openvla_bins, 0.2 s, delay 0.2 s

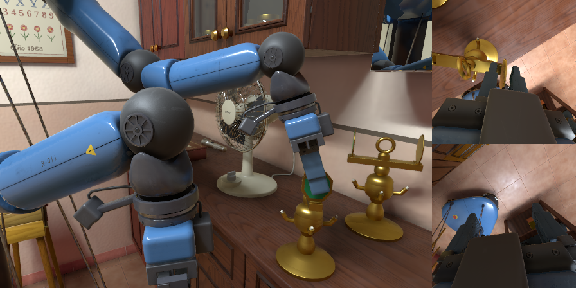R -43 198 334, 8 98 19, 15 18 -97, 94. L 176 67 487, 31 94 13, -20 20 -96, 25. Base. Camera 389, 0 -97 -25

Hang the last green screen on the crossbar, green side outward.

128 128 128 128 128 128 255 125 115 127 128 128 128 67 128 128 128
